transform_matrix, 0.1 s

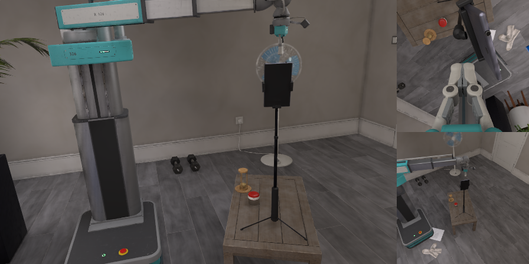R 390 805 1221, 0 0 -100, 78 -62 0, 0. Camera 1517 244 1295, -94 17 -31, 20 98 -6
matrix: 0.623 0.782 -0.004 0.390 0.782 -0.623 0.003 0.805 0.000 -0.005 -1.000 1.221; gripper: 0.000

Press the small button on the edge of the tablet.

matrix: 0.624 0.781 0.000 0.422 0.781 -0.624 0.004 0.808 0.003 -0.002 -1.000 1.221; gripper: 0.001
